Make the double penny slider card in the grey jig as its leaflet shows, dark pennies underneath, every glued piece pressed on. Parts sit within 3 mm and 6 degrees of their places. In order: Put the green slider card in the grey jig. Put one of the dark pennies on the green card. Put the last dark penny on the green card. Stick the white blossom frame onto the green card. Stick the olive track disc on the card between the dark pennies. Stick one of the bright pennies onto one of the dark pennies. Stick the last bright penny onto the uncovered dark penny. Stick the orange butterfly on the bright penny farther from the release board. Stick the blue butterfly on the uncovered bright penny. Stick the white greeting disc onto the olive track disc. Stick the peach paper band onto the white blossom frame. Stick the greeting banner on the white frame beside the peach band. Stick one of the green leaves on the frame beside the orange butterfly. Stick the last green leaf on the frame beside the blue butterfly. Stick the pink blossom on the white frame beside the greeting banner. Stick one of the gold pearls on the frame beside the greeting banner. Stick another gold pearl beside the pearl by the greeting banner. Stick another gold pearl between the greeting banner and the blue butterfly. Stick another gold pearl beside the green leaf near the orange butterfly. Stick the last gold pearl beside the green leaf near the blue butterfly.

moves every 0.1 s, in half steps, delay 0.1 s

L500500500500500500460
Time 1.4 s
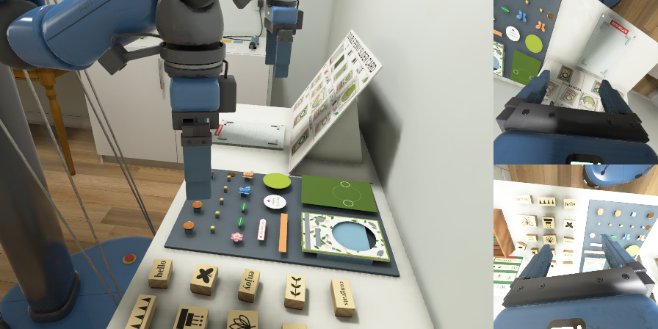C531 R488561343500600500486500599094e421527379 L520553442500600500486500599094e447511471

R498502507 L501502502499506498460
R494506521 L502504506501514496460
R491510532501500502500 L503508511500522492464
R487512539 L503512516499528490500
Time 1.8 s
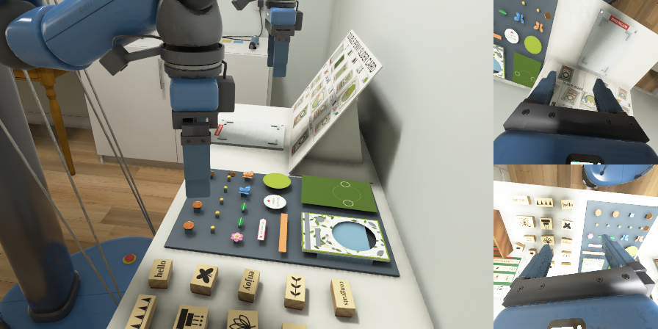C531 R487562347499600500486500599094e418527380 L520554444504600500496500600057e445513471

R486512542 L503514518501530489500
R484512544501500502500 L505512515503532489500
R482512543 L503514516503532489500
R481514539 L503512516503532489500
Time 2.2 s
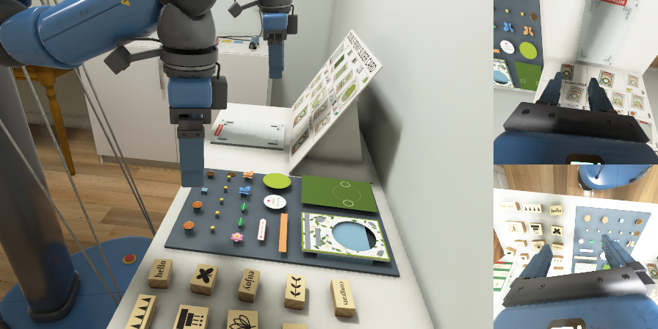C531 R483565357498600500486500599094e412527383 L521557447512599499520498598050e441516474

R480512537502500501500 L503510516505532488500
R478510538 L503510518507532488500
R478510538501500502500 L501510518507532488500
R477510536 L501508516507532489500
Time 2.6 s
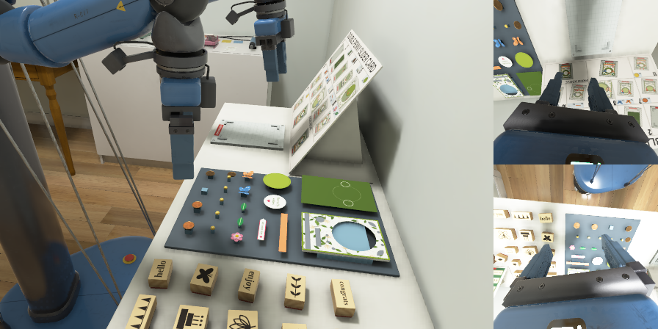C531 R479567365497600501486499599094e405526385 L522560451521598499544491590050e436519477

R474510533501500502500 L503506516507532489500
R474510533 L501506516507532489500
R476508530501500502500 L501504516509530489500
R473506529 L501504518511530488500
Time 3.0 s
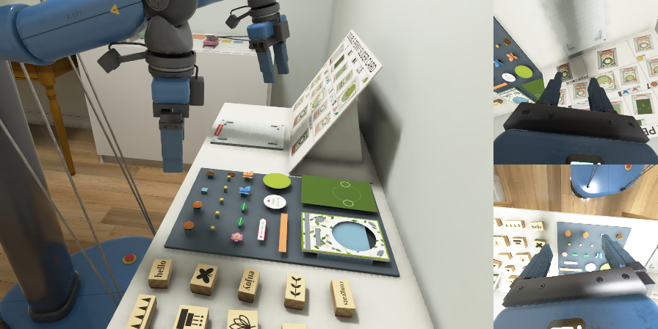C531 R473570372496600500486499599094e398525385 L522561455528596499563482575050e431521479

R471506528501500502500 L499504519511530488500
R471506528 L499504517511530488500
R470506526501500502500 L499502517511530488500
R470506524 L499500517514530490500
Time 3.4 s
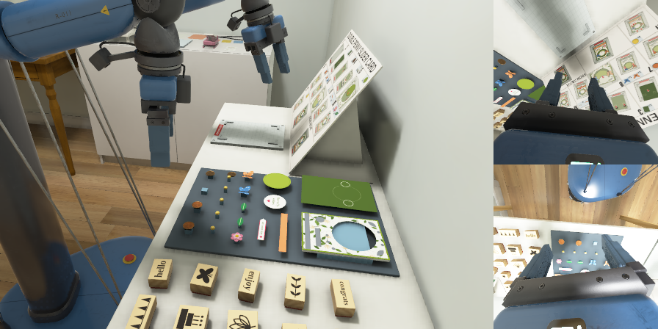C531 R467571379494600500486499599094e391524384 L522562459537593500577470557050e425523481

R471506521499500502500 L498498515514530490500
R471504521 L498500515514528490500
R468502520 L499500517515528489500
R468504518501500502500 L497498518515528489500
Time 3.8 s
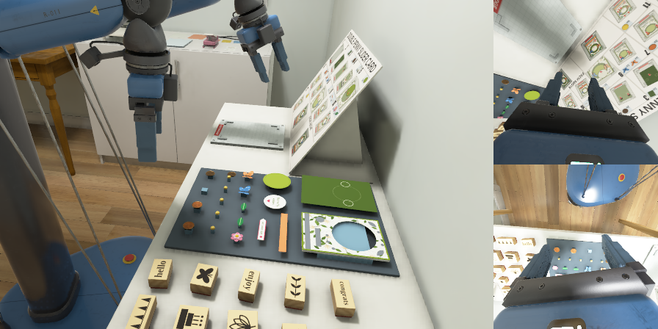C531 R460572383493600499486500599094e384522381 L522562462544590501584458534050e420524483

R469502516 L497496518515528489500
R469502516499500502500 L494498516518528490500
R471502513 L496496514516524491500
R478500509 L497496511512520492500
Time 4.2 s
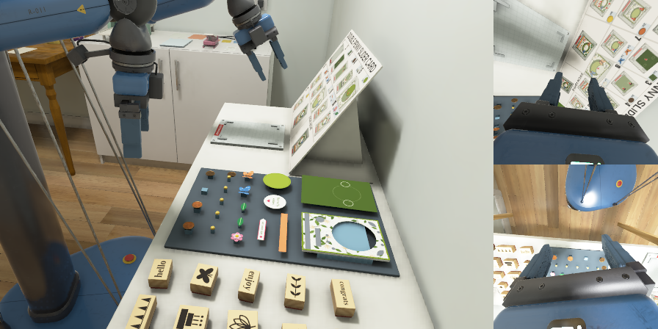C531 R453573387492600499486500599094e379520378 L521561466551586502585449510050e415525485

R485500505 L500496506507512496500
L499500502504504499500
hold
L500500500500500500500
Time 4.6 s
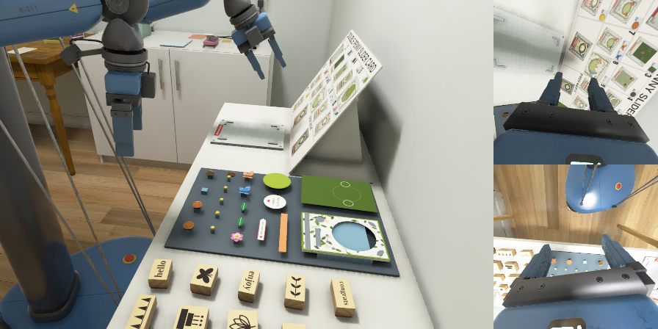C531 R451573387492600499486500599094e377519377 L521561467553585503585447504050e414526485

hold
B500497498
B501488493
B502477488
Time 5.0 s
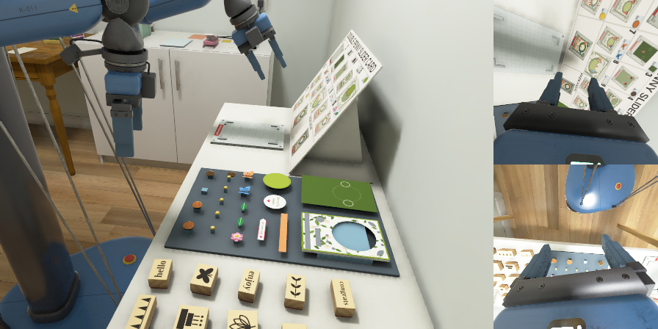C531 R451572385492600498487500599094e377519375 L521561465553585501585447503050e415526483

B502467482
B502458477
B503452473
B503449472
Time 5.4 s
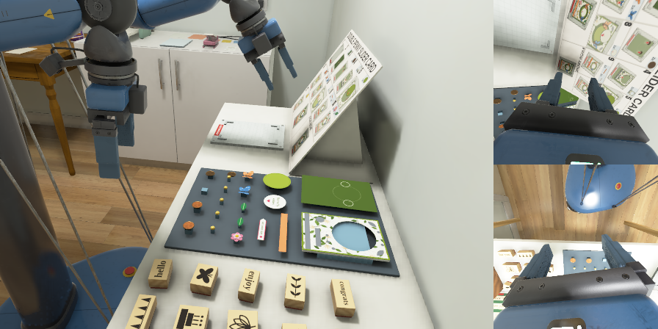C531 R451573363492600499494500600094e377519358 L527561437553585498585447497050e421526463

B502448471
B502450472
B502456475
B502463479
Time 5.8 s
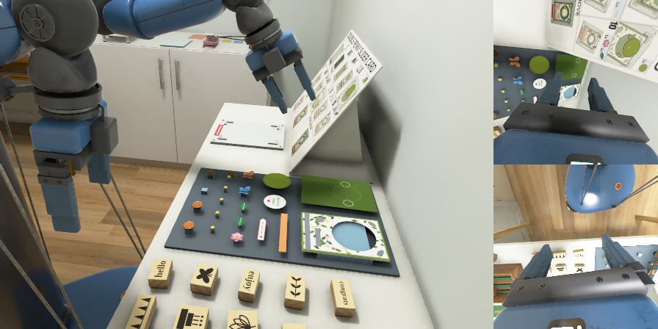C531 R449573336492600501503500600094e374519338 L530561403553585494584447490050e427526439

L500500504 B502472484
B502483491
hold
hold
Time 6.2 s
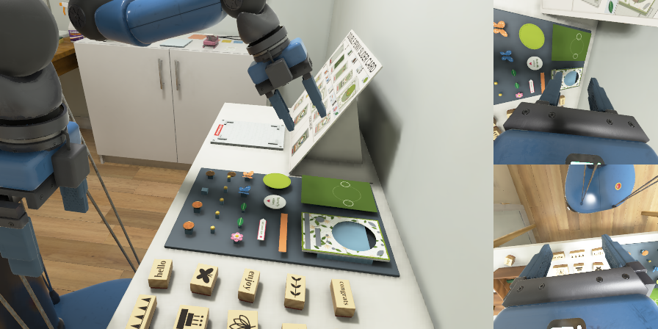C531 R448573325492600501506499600094e373519330 L531561390552585493584447487050e429526429

hold
hold
hold
hold
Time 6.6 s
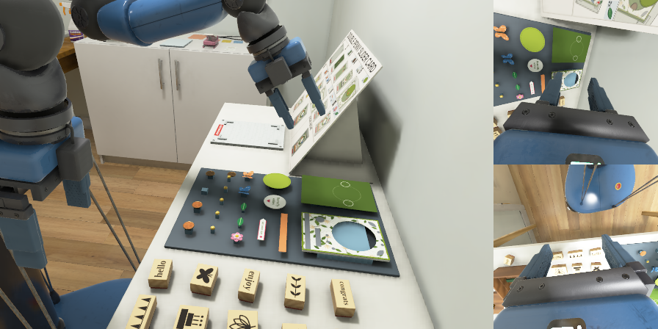C531 R447573327492600500506500600094e373519331 L531561392552585492584447487050e429526430

hold
hold
hold
hold
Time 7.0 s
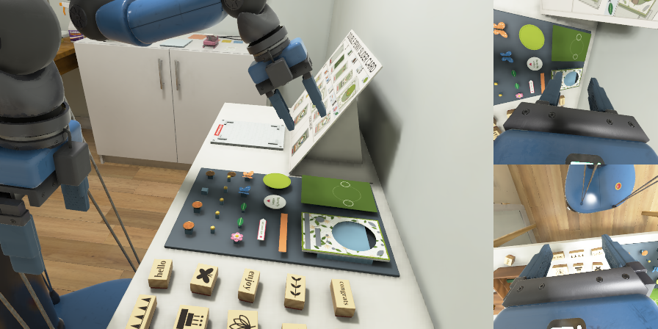C531 R448573326492600501506500600094e373519330 L531561391552585492584447487050e429526429

hold
R499510498e500510500 L499510498e500510500
R501528497e500528500 L501526497e500528500
R500542500e500540500 L499542498e500540500
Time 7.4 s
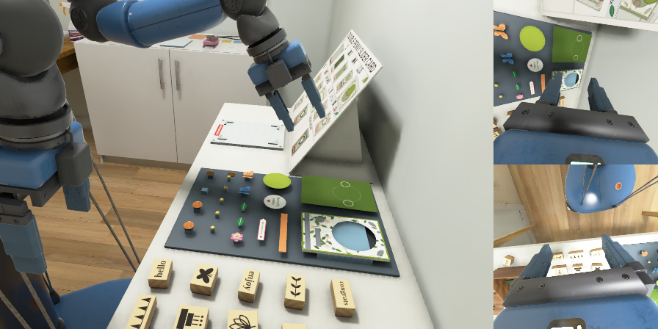C531 R447576326492600500506500600094e373522330 L531564391552585492584447487050e429528430

R500548500e500542500 L500550500e498542501
R500548500e500540500 L501548502e498542501
R498544501e500540500 L501542502e500540500
R498540501e500540500 L500540500e500540500
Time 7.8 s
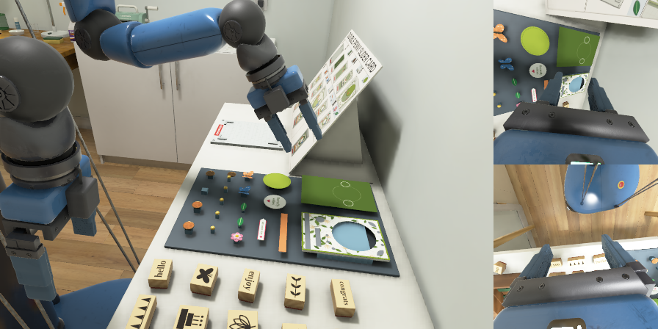C531 R448587326492600500506500600094e373531330 L531575391552585492584447487050e429538430

R500538500e500540500 L499536498e500540500
R500528500e500540500 L500528500e502540499
R500512500e500528500 L500514500e502526499
L500502500
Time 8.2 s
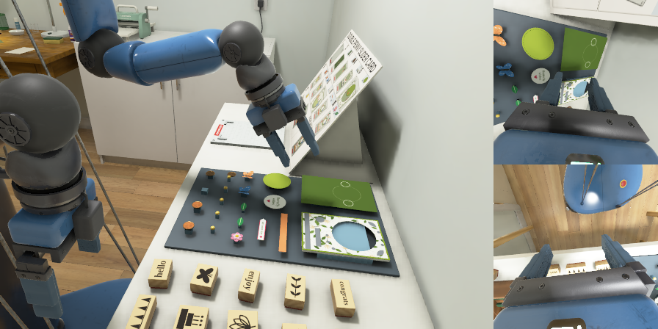C531 R447593326492600501506500600094e373539330 L531581391552585492584447487050e429546430

hold
hold
hold
hold
hold
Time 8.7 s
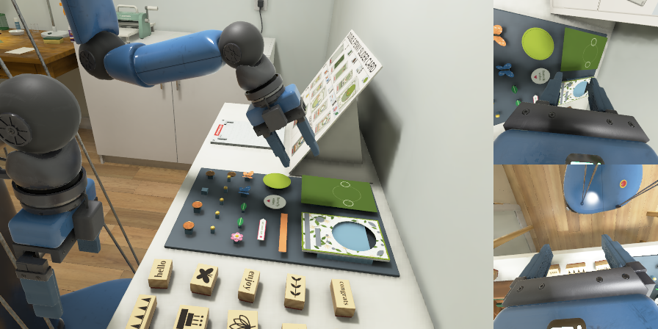C531 R447592326492600500506500600094e373539330 L531581391552585492584447487050e429546430

hold
L507518501499500494500
L515538499497500486500
L520550496496500480500
L520554496496500475500
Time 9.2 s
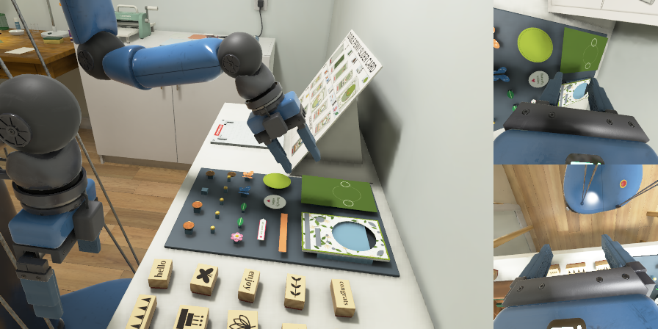C531 R447593326492600500506500600094e373539330 L533586391558581491580441488050e427546431

L516554496497500477500
L512546496497500481500
L506536499
L502524499
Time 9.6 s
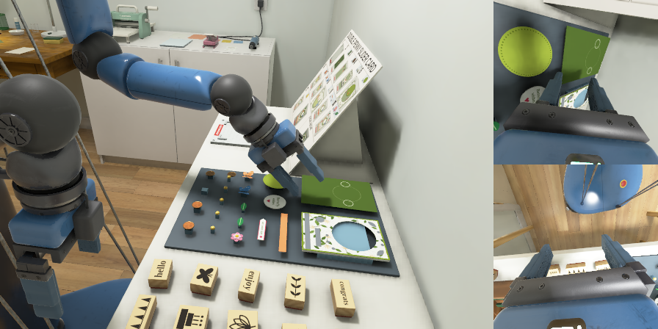C531 R448592326492600500506500600094e373539330 L537598390569571490570430490050e425546432

L500512500
hold
hold
hold
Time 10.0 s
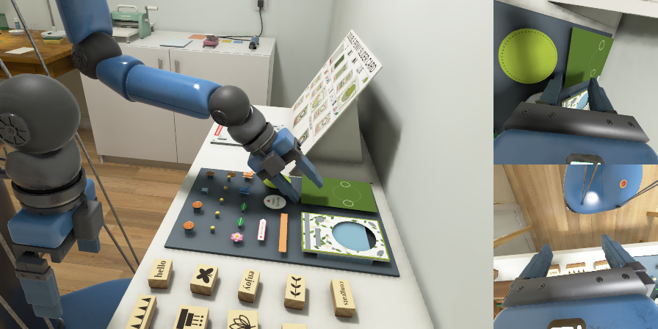C531 R447592326492600500506500600094e373539330 L537599390570571489570429490050e425546431

L502500499499502498500
L504498500500502496500
L511498499498500492500
L515498499497498486500
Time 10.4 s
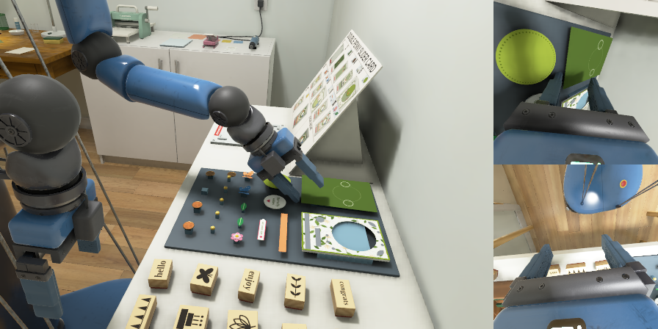C531 R447593326492600500506500600094e373539330 L538599390572568489568427490050e425546432

L513494500498500479500
L509490500497500472500
L504488500494500467500
L504484500495500464500
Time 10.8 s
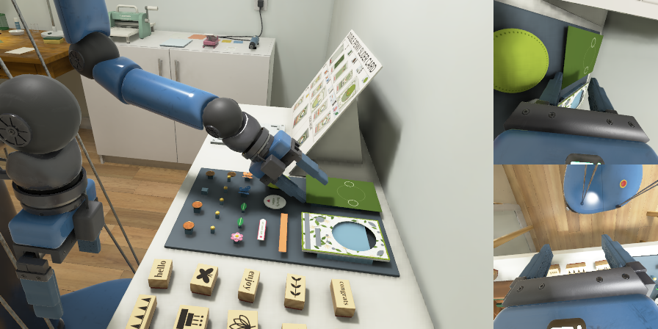C531 R448593326492600500506500600094e373539330 L540597390584552487552415492050e422547433

L502484499495500469500
L502486499495500473500
L502490499496500475500
L503492501498500479500
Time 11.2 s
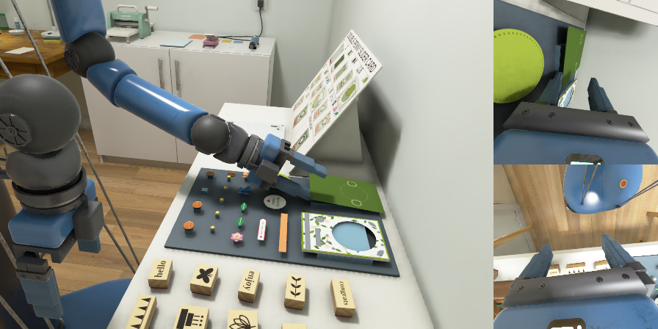C531 R447593326492600500506500600094e373539330 L541595390593533486532405495050e420547434

L502490499497500481500
R500500500
hold
hold
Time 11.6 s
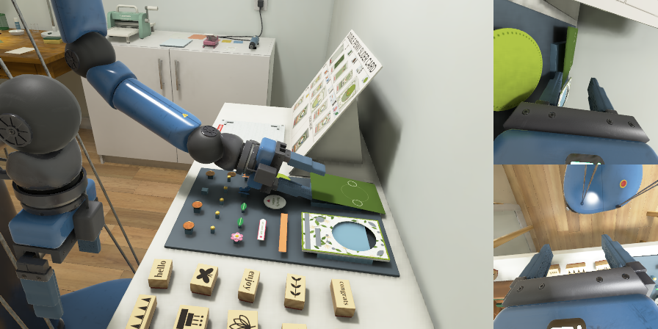C531 R447593326492600500506500600094e373539330 L541593390596525485524403496050e420547434

hold
L502500499500500500460
L502500499500500500460
L500500500500500500460
hold
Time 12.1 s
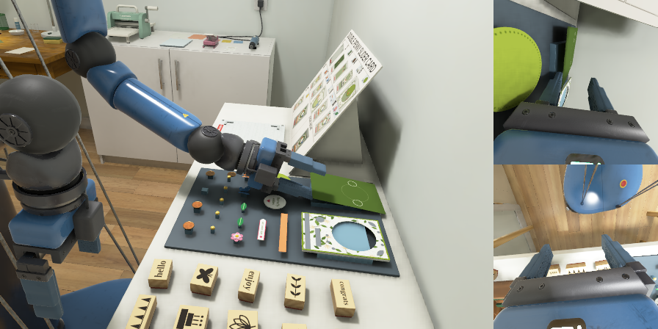C531 R448593326492600500506500600094e373539330 L541594390596525485524403496048e421547433

L498498501500500500460
L500498500500500500467
L500500500
hold
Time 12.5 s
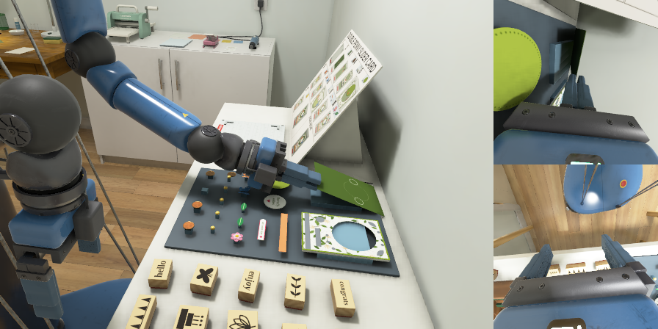C531 R448593326492600500506500600094e373539330 L541593390596525485524403497000e421547433

hold
hold
L493472499
L484446495
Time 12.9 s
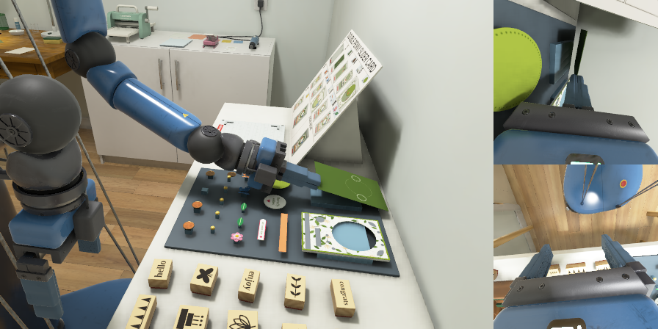C531 R448593326492600500506500600094e373539330 L540591390596525485524403496000e419547434

L461434487
L440430480497500499500
L424436477
L416444474498502501500
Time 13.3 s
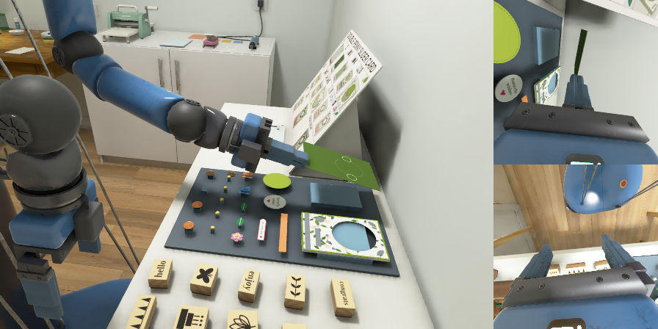C531 R447593326492600501506500600094e373539330 L528577386596525485525403498000e409546441

L411446477498502501500
L415444484496500502500
L437432509497500504500
L464420535
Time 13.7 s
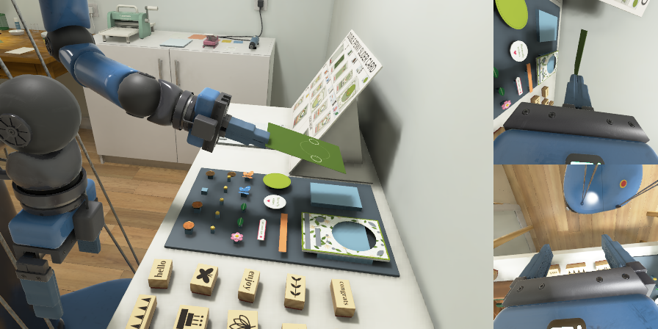C531 R447593326492600501506500600094e373539330 L510563383595527484527404499000e401544452

L492416554499500503500
L512420566498500505500
L526424570499500507500
L535428570501502506500
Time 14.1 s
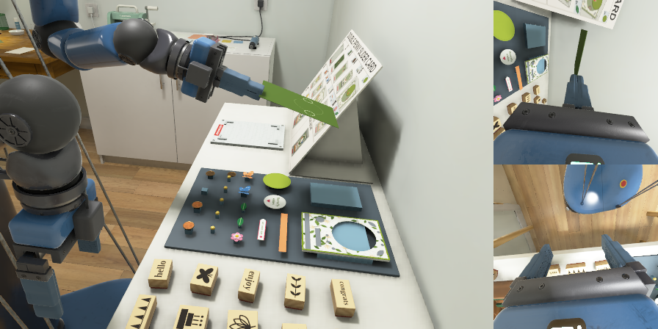C531 R447593326492600500506500600094e373539330 L512546397594531483532405500000e393542453

L540432572501502506500
L542436571502500508500
L544438570503500510500
L545438571504502512500
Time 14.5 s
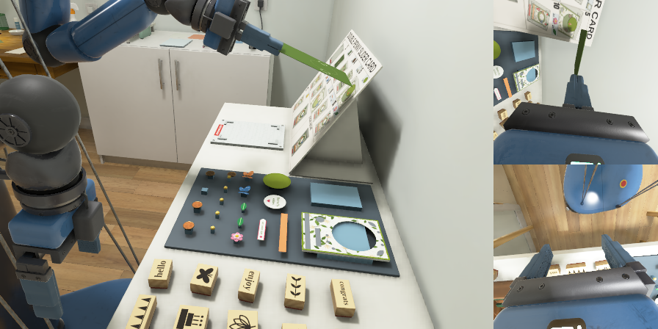C531 R447593326492600501506500600094e373539330 L521531413591537483537407498000e398545440

L546440573502502512500
L546444575502500512500
L546446578503500514500
L540448580502500517500
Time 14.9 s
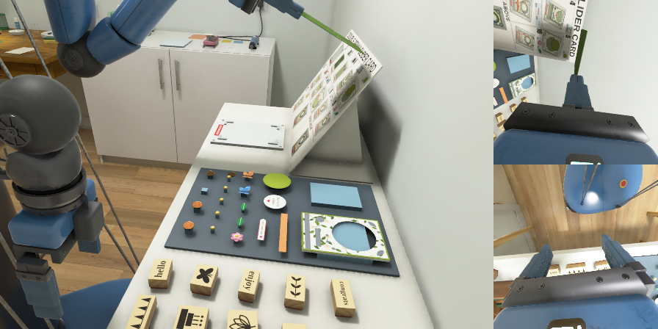C531 R448593326492600501506500600094e373539330 L531518430587546482546411496000e422547436

L536452585502500517500
L530464591503500519500
L508488593503500519500
L484514590501500520500
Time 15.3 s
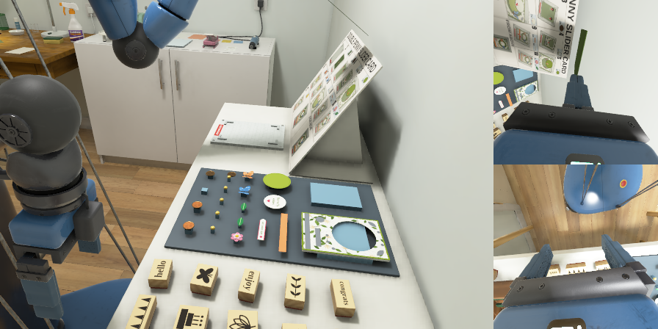C531 R448593326492600501506500600094e373539330 L536511450580558482558419494000e445542445

L458546565502500521500
L438572537502500521500
L431586519500500521500
L432590509500502521500
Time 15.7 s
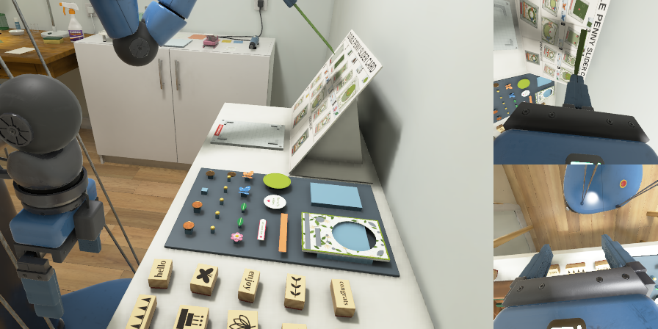C531 R447593326492600500506500600094e373539330 L525525460569570482570429494000e437544446

L438592506501502522500
L443596508501500522500
L449598507500500521500
L455598505499500519500
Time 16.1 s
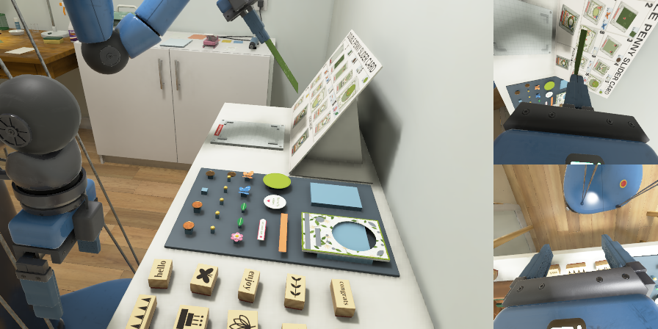C531 R448593326492600500506500600094e373539330 L512547461557580481581441493000e422546440

L466594504499500516500
L476588501500500513500
L487570500500500509500
L494550501498500505500
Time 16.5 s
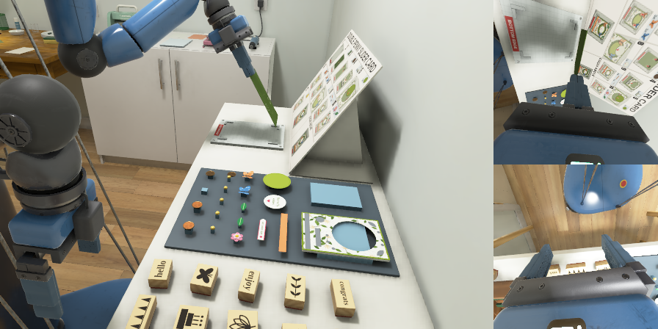C531 R447593326492600500506500600094e373539330 L506566462549585481586449493000e415547435

L498526501
hold
hold
hold
hold
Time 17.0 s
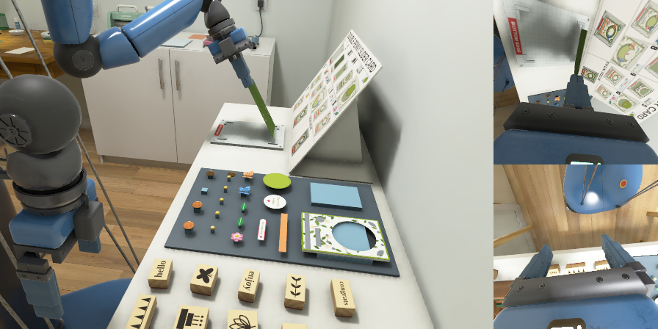C531 R447593326492600500506500600094e373539330 L506569462548586480587450494000e414547435

L500500500
L500498500
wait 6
L502510499502500499500
L504518498
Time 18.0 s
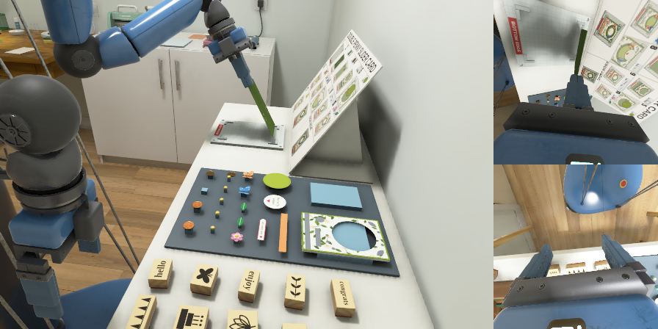C531 R448593326492600500506500600094e373539330 L506570462548586481586450493000e414547434

L504514500502500499500
L505506504
L504502507503500501500
L502502508
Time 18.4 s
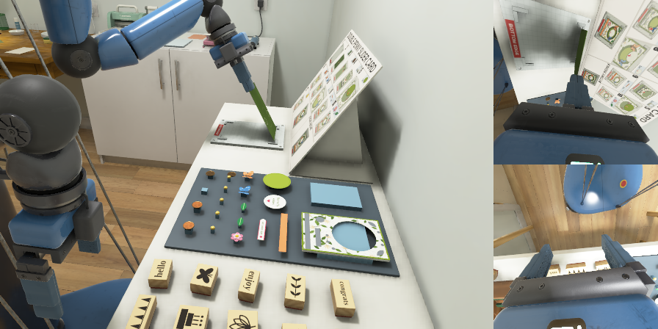C531 R448593326492600500506500600094e373539330 L507572463548586482586450493000e414547434

L500504500504500500500
L498504492508500498500
L499506489510500497500
L500506491508500498500
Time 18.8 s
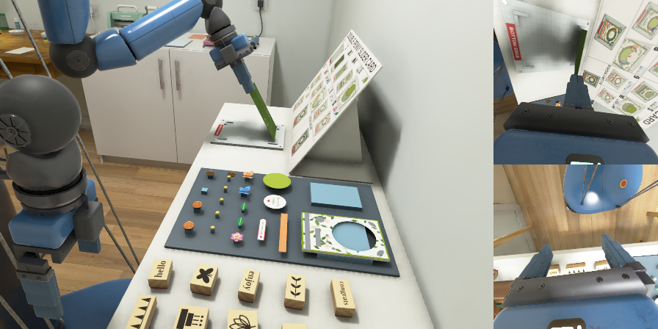C531 R448593326492600500506500600094e373539330 L507573462549586486586450490000e411547433

L499504494
hold
hold
hold
hold
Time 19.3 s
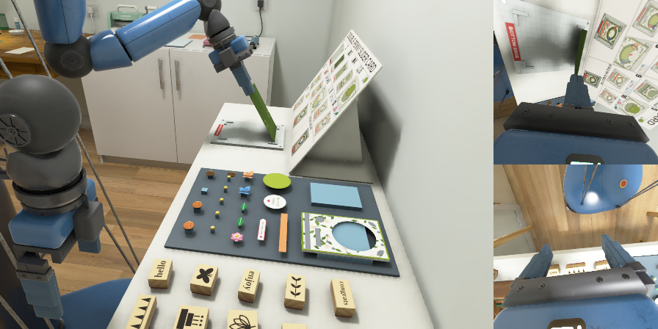C531 R448593326492600500506500600094e373539330 L507574461549586488586450489000e410547433

L500500500500500500536
hold
hold
hold
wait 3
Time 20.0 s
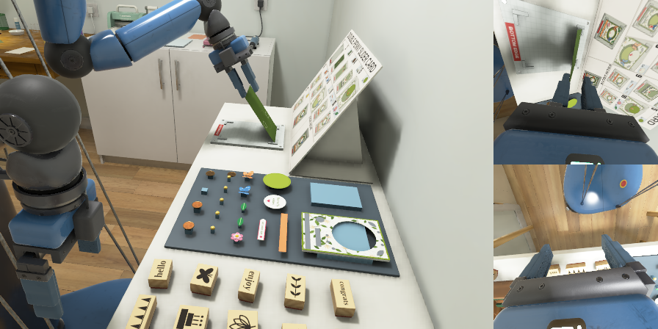C531 R448593326492600500506500600094e373539330 L507574461549586488586450489036e410547433

hold
L497508499505500504500
L494524497510496511500
L480540497510494515500
